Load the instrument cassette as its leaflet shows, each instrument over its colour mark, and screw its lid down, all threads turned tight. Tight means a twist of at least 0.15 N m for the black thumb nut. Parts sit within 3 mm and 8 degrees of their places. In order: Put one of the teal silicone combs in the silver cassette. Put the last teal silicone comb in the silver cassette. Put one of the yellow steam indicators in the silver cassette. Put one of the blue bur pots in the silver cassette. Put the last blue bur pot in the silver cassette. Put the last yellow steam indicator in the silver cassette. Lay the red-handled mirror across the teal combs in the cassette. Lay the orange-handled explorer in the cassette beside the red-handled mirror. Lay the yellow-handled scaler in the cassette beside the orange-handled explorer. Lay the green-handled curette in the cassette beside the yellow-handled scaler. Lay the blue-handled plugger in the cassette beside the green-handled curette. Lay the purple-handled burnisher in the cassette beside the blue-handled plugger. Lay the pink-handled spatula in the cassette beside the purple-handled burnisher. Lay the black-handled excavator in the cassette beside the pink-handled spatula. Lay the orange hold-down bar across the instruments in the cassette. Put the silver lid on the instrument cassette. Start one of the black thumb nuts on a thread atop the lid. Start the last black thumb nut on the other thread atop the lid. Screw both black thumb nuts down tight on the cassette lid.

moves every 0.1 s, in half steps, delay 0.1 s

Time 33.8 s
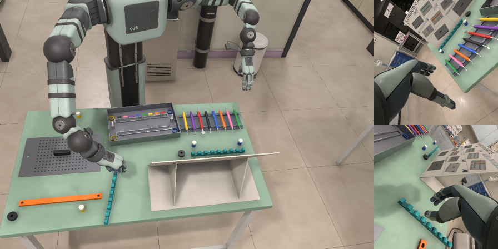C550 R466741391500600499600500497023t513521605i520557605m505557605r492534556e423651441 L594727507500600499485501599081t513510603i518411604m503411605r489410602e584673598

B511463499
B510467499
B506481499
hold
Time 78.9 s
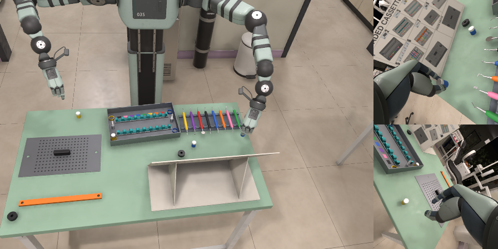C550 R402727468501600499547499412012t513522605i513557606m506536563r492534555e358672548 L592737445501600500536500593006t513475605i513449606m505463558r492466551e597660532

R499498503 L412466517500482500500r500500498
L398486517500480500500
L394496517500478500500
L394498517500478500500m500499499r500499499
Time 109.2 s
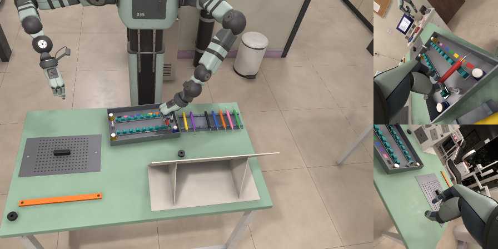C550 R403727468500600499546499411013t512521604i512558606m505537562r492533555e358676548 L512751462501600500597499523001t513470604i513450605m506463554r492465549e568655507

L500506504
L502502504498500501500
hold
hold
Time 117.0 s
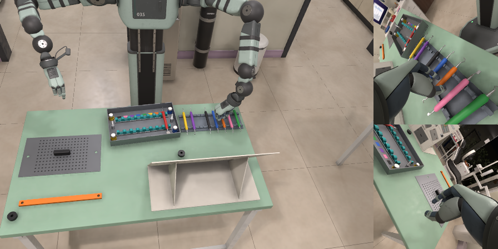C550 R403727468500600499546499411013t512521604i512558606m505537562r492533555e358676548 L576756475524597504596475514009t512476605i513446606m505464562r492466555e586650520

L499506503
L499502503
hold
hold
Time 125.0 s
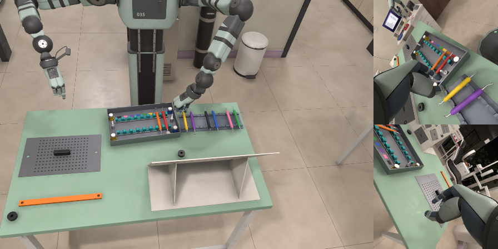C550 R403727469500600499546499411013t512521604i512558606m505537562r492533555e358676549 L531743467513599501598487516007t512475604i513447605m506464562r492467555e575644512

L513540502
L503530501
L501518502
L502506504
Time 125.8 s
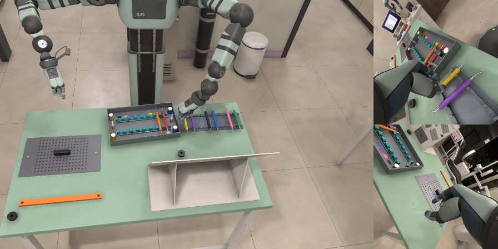C550 R403727468500600499546499411013t512521604i512558606m505537562r492533555e358676549 L533751468513599501598487515007t512475604i513447605m506464562r492467555e575649511

L501500502501500502500t500501500i500499500
L501506502
L501510502
L501510502i500499500
L502510504
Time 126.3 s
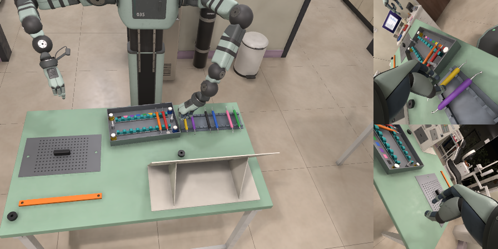C550 R403727468500600499546499411013t512521604i512558606m505537562r492533555e358676548 L533752468512599501598488515009t512476604i513446605m506464562r492467555e574650511

L500510504501500502500
L501510502
L501510502e498514496
L501510502e498516496
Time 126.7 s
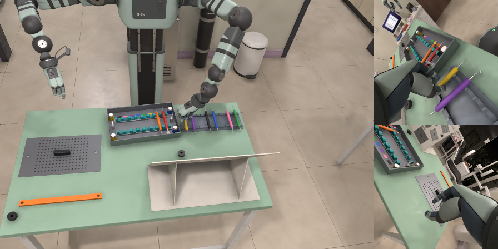C550 R403727468500600499546499411013t512521604i512558606m505537562r492533555e358676548 L533754468512599502598488515009t512476604i513445605m506464562r492467555e574652510

L502510504e498516496
L501508502e495512496
L501504502e496504497
Le496502497
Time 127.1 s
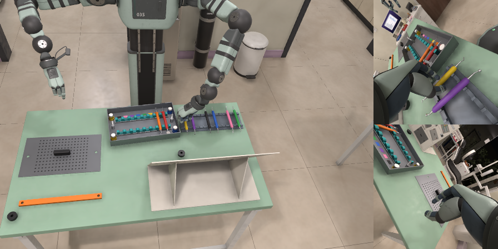C550 R403727468500600499546499411013t512521604i512558606m505537562r492533555e358676548 L533757468511599502598488515009t512476604i513445605m506464562r492467555e574654510

hold
hold
Lt500499500i500501500
Lt500496500i500504500
hold
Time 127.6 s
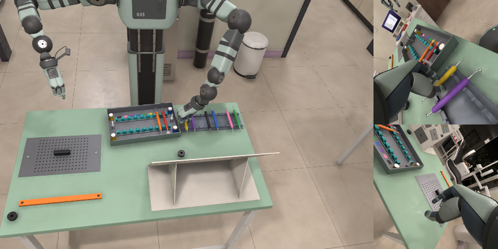C550 R403727468500600499546499411013t512521604i512558606m505537562r492533555e358676548 L533757468512599502598488515008t512476604i513446605m506464562r492467555e574654510

Lt500496500i500504500
Lt500496500i500505500
Lt500496500
L503496501t500499500i500502500
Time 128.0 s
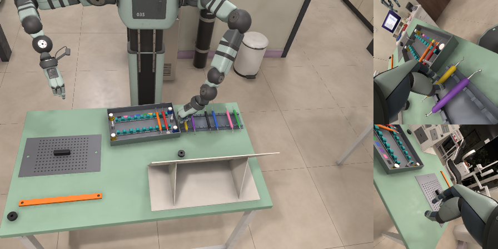C550 R403727468500600499546499411013t512521604i512558606m505537562r492533555e358676548 L533757468511599502598488515002t512472605i513450606m506464562r492467555e574654510

L504480503t501495498i501505498m500500499r500499499
L502460504t501494498i501507497m500500497r500500498
L499438503t501492497i502509497r500500497
L494422501i501508498m500500497e506450515
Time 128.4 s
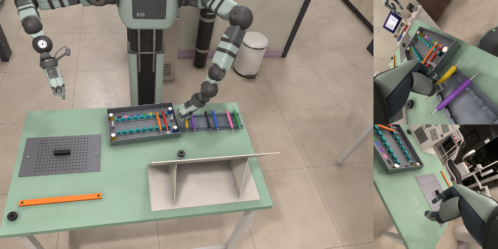C550 R403727468500600499546499411013t512521604i512558606m505537562r492533555e358676548 L533749468511599502598488515001t513471604i513451605m506464560r492466553e575648512

L479420499501500497500m500500497r500500498e499454512
L460430496501498497500r500500498e486462503
L434456494500496500500t500493498m500500497r500500498
L414480491500494500500
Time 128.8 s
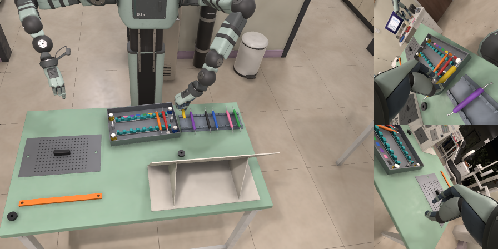C550 R403727469500600499546499411013t512521604i512558606m505537562r492533555e358676548 L524735466512599502598488517001t513471604i513451606m506463557r492466551e573640513

L402494490500494500500
L401500488500494500500m500499498r500499499
L412516492500494500500
L429536494500494500500
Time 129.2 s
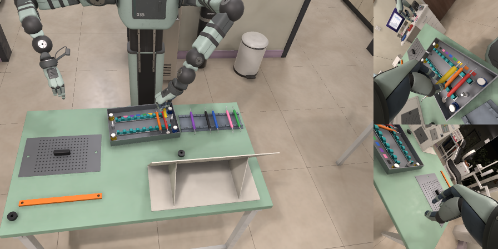C550 R403727468500600499546499411013t512521604i512558606m505537562r492533555e358676548 L506735464513599503597487521001t512471604i513451606m506463555r492466550e563640507

L453554497
L475564500t501493498r500499499
L491556500
L499540503
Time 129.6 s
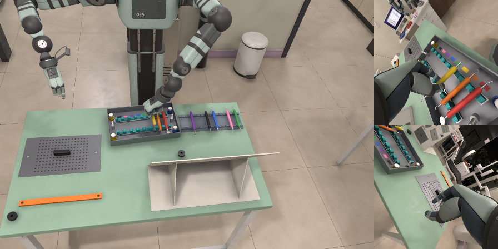C550 R403727468500600499546499411013t512521604i512558606m505537562r492533555e358676548 L496747463513599504596486523002t512471604i513451606m506462554r492465549e553649502

L502522504
L502510504
hold
hold
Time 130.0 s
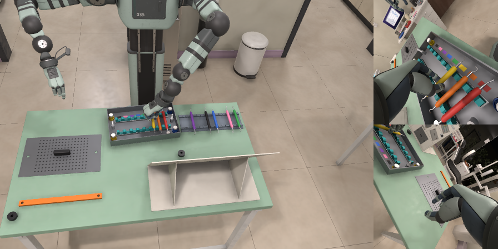C550 R403727468500600499546499411013t512521604i512558606m505537562r492533555e358676548 L497752463513599503596487523002t512471604i513451606m506462554r492464548e552653501

L503498501
hold
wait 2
L501502502498498501500
L501506502500496500500
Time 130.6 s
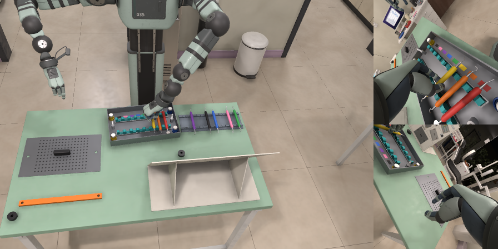C550 R403727468500600499546499411013t512521604i512558606m505537562r492533555e358676548 L497752463513599503596487523002t512471604i513451606m506462554r492464548e552653501

L501510502
L501510502501496502500
L503510501501496502500e504516500
L503510501e502516499
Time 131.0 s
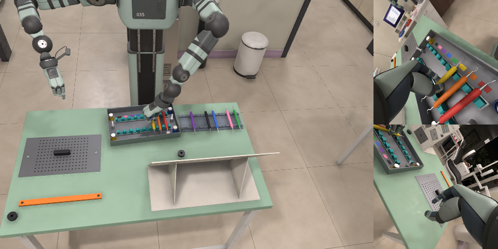C550 R403727468500600499546499411013t512521604i512558606m505537562r492533555e358676548 L496754463512599504596487525002t512471604i513451606m506462554r492464548e552655501

L501510502e499516498
L501506502e495508498
L502504504e497506499
Le500502500
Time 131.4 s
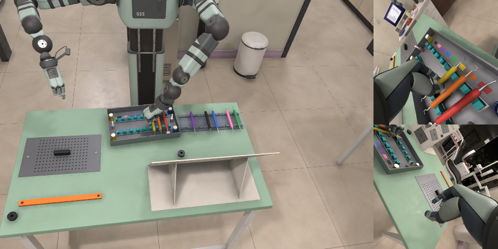C550 R403727468500600499546499411013t512521604i512558606m505537562r492533555e358676548 L497756462512599504596487526002t512471604i513451606m506462554r492464548e552658501

hold
hold
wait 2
Lt502493499
Lt501496499i501505498
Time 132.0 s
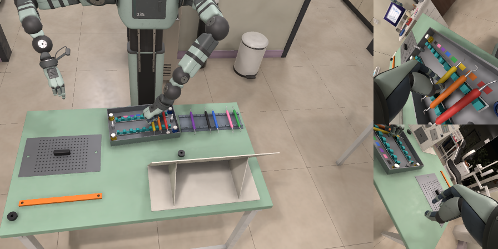C550 R403727468500600499546499411013t512521604i512558606m505537562r492533555e358676548 L497756462512599504596487526002t512471604i513451606m506462554r492464548e552658501

Lt500499500i500501500
Lt500500499i500499500
Lt500500499i500499500
Lt500501500i500499500
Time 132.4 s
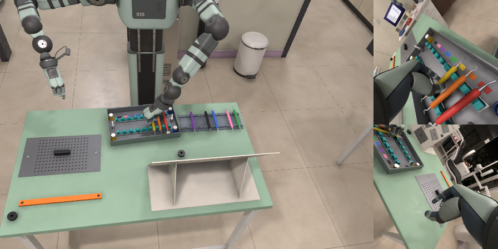C550 R403727468500600499546499411013t512521604i512558606m505537562r492533555e358676548 L497756462512599504596487526003t512472604i513450606m506462554r492464548e552658501

Lt500501500i500499500
Lt500503500i500497500
Lt500502500i500498500
Li499497500m500500502r500501501
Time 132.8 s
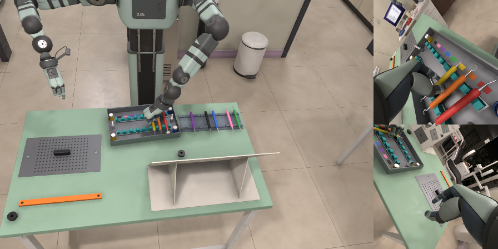C550 R403727468500600499546499411013t512521604i512558606m505537562r492533555e358676548 L497756462512599504596487526005t512473604i513449606m506462554r492464548e552658501

Lm500499503r500501504
L501490502t500499500m500501505r500501505
L504472503i500500499m500500504r500501505
L511452503t500500501
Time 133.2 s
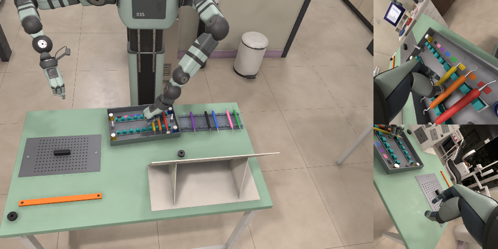C550 R403727468500600499546499411013t512521604i512558606m505537562r492533555e358676548 L497755462512599504596487526008t512475604i513446606m506463558r492466552e553656501

L531438507499500498500i500501500m499500502r500500502
L555438510501502497500
L583456516501504497500m500500502
L602476519501504497500r500500501
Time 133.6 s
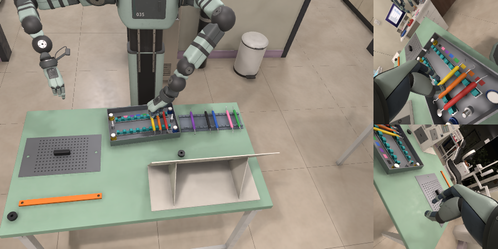C550 R403727468500600499546499411013t512521604i512558606m505537562r492533555e358676548 L502744463513599504596486525008t512475605i513446606m505463560r492466555e558647504

L611488519501504497500
L610496517500504496500m500500501e561490536
L610498517502502495500
L609498520502504495500
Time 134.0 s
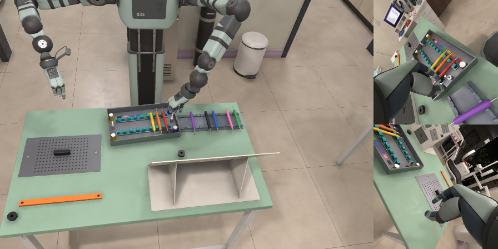C550 R403727468500600499546499411013t512521604i512558606m505537562r492533555e358676548 L525741467516599504596484523008t512475605i513447606m506463561r492466556e571642511

L609498520m500501501
L611500519500504496500
L611500519500504496500
L611498519502504495500
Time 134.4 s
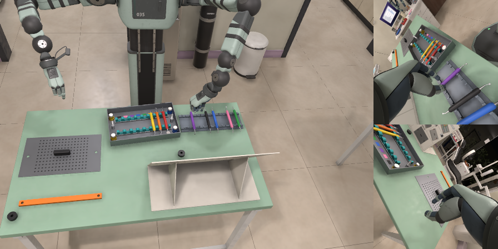C550 R403727468500600499546499411013t512521604i512558606m505537562r492533555e358676549 L551741471519598504596481520007t512475605i513447606m506464563r492466556e583640521

L610498517
L610500517500504496500
L611502519500504496500e525512521
L604508518500504496500
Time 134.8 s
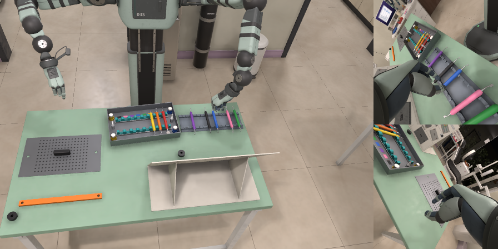C550 R403727468500600499546499411013t512521604i512558606m505537562r492533555e358676548 L575741475522598503596478517007t512475605i513447606m506464563r492466556e589640526

L591522518
L569534511501502497500
L539540506
L513534502
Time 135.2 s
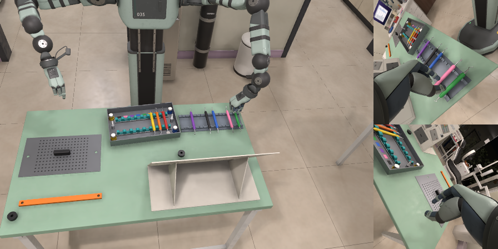C550 R403727469500600499546499411013t512521604i512558606m505537562r492533555e358676548 L592745478523597504596476515007t512475605i513447606m506464563r492466556e591644527

L502520504499500498500
L499506503
L499500503
hold
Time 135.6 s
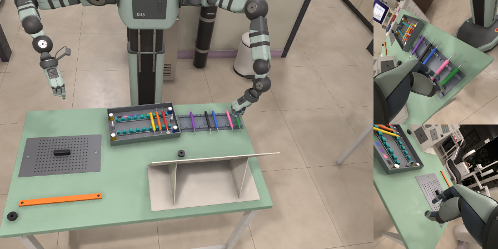C550 R403727468500600499546499411013t512521604i512558606m505537562r492533555e358676548 L594750478524597504596476515007t512475605i513447606m506464563r492466556e591648526

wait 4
L499500503
hold
hold
L499498503
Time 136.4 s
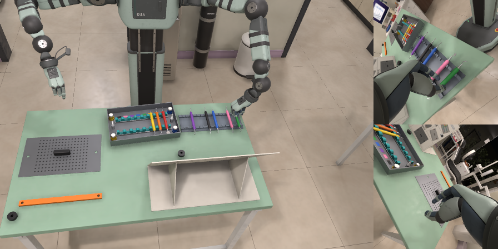C550 R403727468500600499546499411013t512521604i512558606m505537562r492533555e358676548 L593750478524597503596476515007t512475605i513447606m506464563r492466556e591648525

hold
L499500503t500501500i500499500
L499504503i500498500
L498510501
L500512500
L500510500
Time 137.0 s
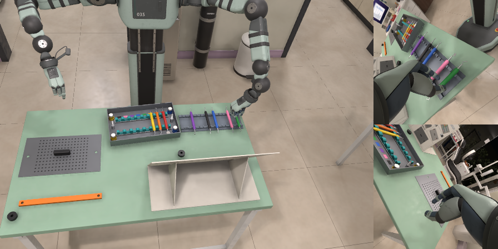C550 R403727468500600499546499411013t512521604i512558606m505537562r492533555e358676548 L593752478524597503596476515008t512476605i513446606m506464563r492466556e591649525

L499510503
L499510503
L499510503
L499510503
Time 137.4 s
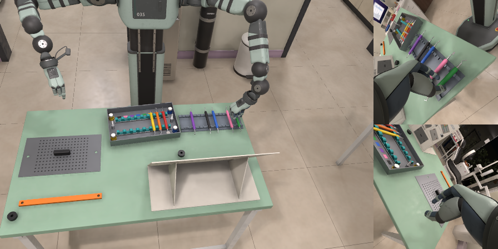C550 R403727468500600499546499411013t512521604i512558606m505537562r492533555e358676548 L593754478524597504596475515009t512476605i513445606m506464563r492466556e591651524

L501510502
L500508500
hold
L499500503
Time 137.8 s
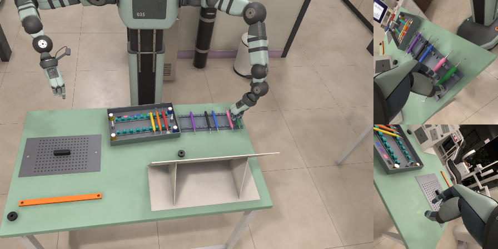C550 R403727468500600499546499411013t512521604i512558606m505537562r492533555e358676548 L593756478524597504596475515009t512476605i513445606m506464563r492466556e590653524

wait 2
Lt501496500i500502500
Lt501493500i501506500
Lt500493500
Lt500493500i500506500
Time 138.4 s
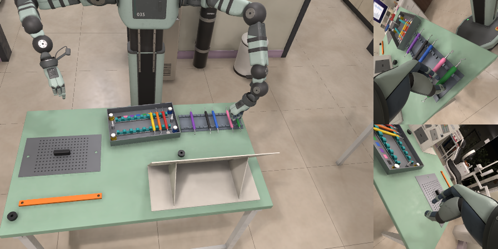C550 R403727468500600499546499411013t512521604i512558606m505537562r492533555e358676548 L593757478524597504596475515005t513473605i513447606m506464563r492466556e590653524

Lt500497499i500503499
Lt501493497i501507497m500500499r500500499
L501498502t501491497i502509497m500500497r500500497
L501482502t501490497
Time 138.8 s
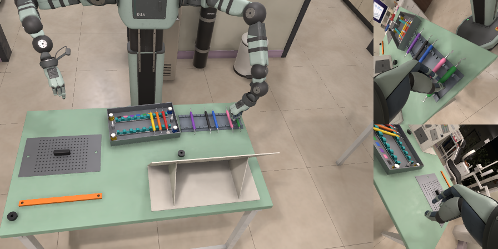C550 R403727468500600499546499411013t512521604i512558606m505537562r492533555e358676548 L593756478524597504596475515001t513471605i513450606m506464563r492466556e590653524

L498460501m500500497
L483442493m500500497r500500498
L462436484r500500498
L436448468
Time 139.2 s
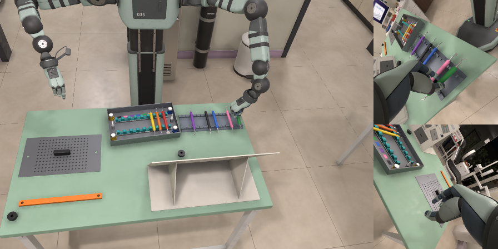C550 R403727468500600499546499411013t512521604i512558606m505537562r492533555e358676548 L592750477524597503596476515000t513470605i514450606m506464559r492466553e590647525

L416466456500498500500m500500497r500500498e471486475
L405484452
L402494454501498502500
L400498460501498502500m500499498r500499498
